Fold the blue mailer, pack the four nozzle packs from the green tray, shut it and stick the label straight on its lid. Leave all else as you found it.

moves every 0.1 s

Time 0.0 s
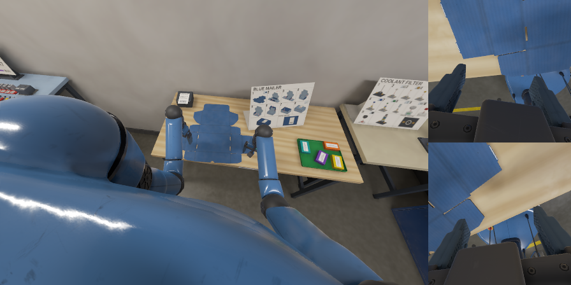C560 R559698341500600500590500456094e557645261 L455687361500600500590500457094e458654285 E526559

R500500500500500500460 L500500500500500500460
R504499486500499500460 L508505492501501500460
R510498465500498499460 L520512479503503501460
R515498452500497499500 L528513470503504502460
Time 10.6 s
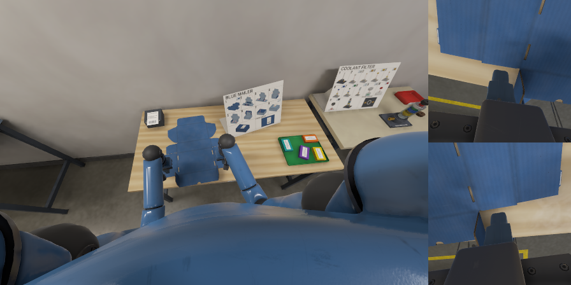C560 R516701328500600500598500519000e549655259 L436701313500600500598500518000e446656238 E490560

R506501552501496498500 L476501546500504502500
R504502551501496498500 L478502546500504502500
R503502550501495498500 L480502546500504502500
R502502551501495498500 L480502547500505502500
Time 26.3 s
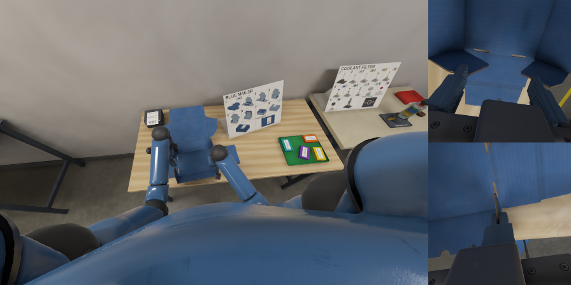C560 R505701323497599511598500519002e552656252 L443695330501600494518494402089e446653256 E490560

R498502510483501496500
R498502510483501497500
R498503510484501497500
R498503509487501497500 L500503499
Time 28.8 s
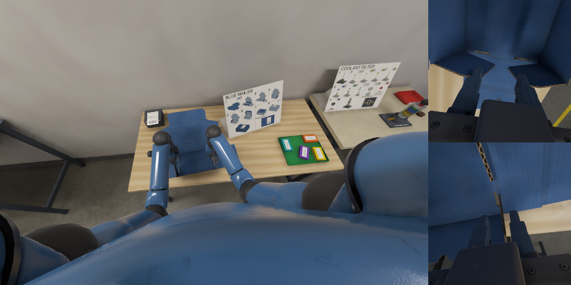C560 R503704331504598480598500518030e540652274 L443698330500600501519501402049e446654252 E490560

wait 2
R499500502
hold
R498504508503500500500 L500510500499500500460
R496512522512500502500 L500511500499500500460
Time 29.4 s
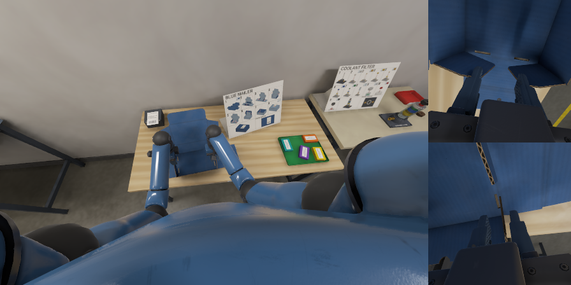C560 R503705333503598482598500518030e540652275 L443698330499600501519501402049e446654251 E490560

R494520529517500503500 L500513500498500499460
R496528521512500502500 L501514500
R498529510506500501500 L500512501499500499475
R499521503 L500510500
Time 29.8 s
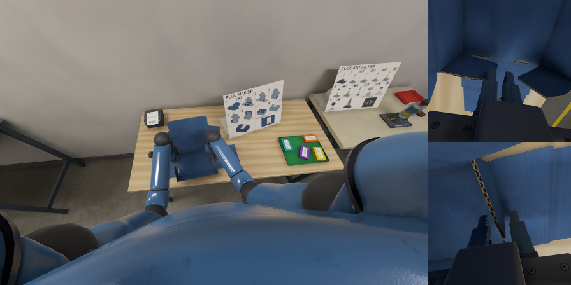C560 R501714341501600499598500518030e541653273 L444701330500600500519500402012e446654251 E490560

R500511500 L500508500
R500504499 L500508500
L500507500
R500503500
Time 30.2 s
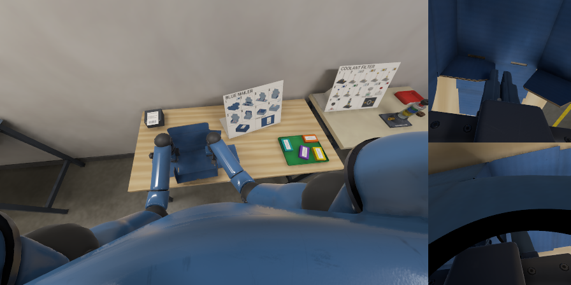C560 R501718342500600500598500518030e541653273 L443704330500600500519500402006e446654251 E490560

hold
hold
R501485496510500502500 L499502503
R502468490521500504500 L499501505
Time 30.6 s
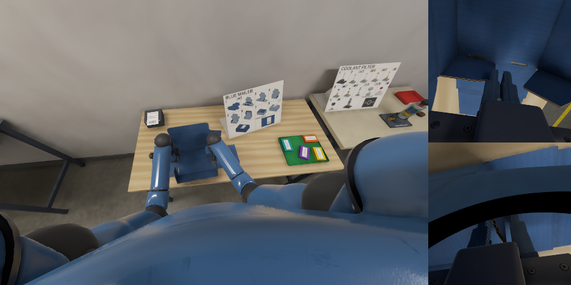C560 R501715340499600506598500518030e543654268 L444703330500600500519500402006e446654251 E490560

R503469484526500504500 L499499504
R504478479528500505500 L499498503
R505487475528500505500 L499497504
R506493473528500505500 L499497504
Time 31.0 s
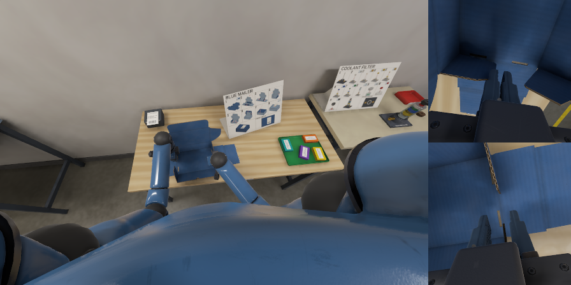C560 R503705332492589545598500518030e559655244 L443702332500600500519500402007e446653253 E490560

R506495473529500505500 L499497504
R505495474527499505500 L499497504
R502496483517499504500
hold
